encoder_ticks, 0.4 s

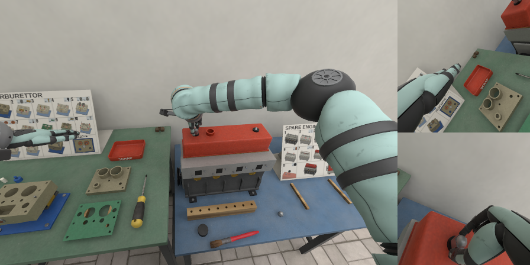R joints 109 34 -98 81 101 -93 131, 590 -59 1044, 1 0 -100, 88 -48 1, 13, tips 12 22 104, 13 57 105, 6 36 54. L joints 43 99 -24 124 106 -75 55, 437 326 1106, -1 0 -100, -98 21 1, 25, tips 46 -87 63, 22 -120 81, 4 -129 86. Torso joints 275. Base. Head -7 34. Camera 130 -9 1413, 77 -11 -63, -13 -99 1
3292,2433,931,2974,3196,990,3535,13,12,22,104,13,57,105,6,36,54,2537,3171,1780,3460,3258,1199,2678,25,46,-87,63,22,-120,81,4,-129,86,275,0,0,2048,1965,2434

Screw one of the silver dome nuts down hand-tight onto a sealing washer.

3190,2564,1043,3065,3048,1269,2987,15,13,19,104,13,58,105,5,36,62,2538,3170,1780,3459,3259,1198,2678,24,47,-87,63,22,-120,81,4,-129,86,274,0,0,2048,1965,2434
